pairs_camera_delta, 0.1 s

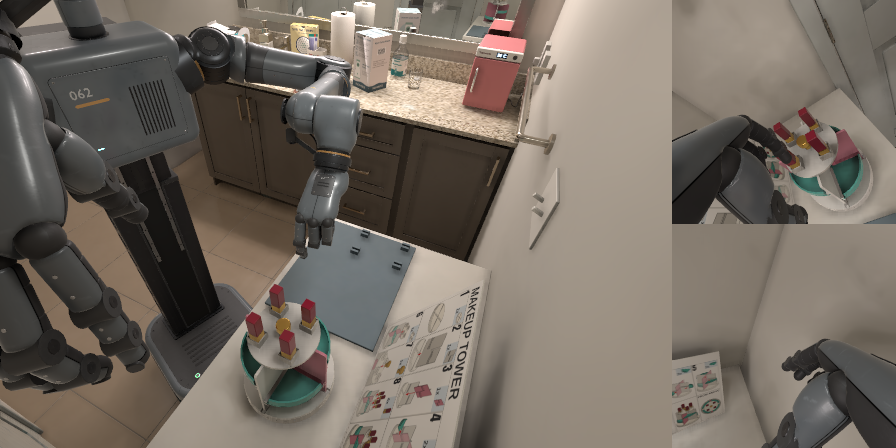R -147 34 239, 12 60 79, 24 76 -61, 96, tips 17 -13 122, 29 106 123, 6 107 125, -18 107 121. L -41 31 646, -2 74 67, 26 -64 72, 32, tips 17 -13 124, 26 -79 125, 6 -44 74, -13 -40 66. Camera 769, 3 -74 -68

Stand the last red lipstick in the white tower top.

R: position x=+0 y=+0 z=+0 rotation rx=+0.0 ry=+0.0 rz=+0.0 | L: position x=+0 y=-22 z=+39 rotation rx=+0.1 ry=-0.7 rz=+0.9 grip=+1 thumb thumb_x=+0 thumb_y=+0 thumb_z=+0 index index_x=+0 index_y=+0 index_z=+0 middle middle_x=+0 middle_y=+0 middle_z=+0 ring ring_x=+0 ring_y=+0 ring_z=+0
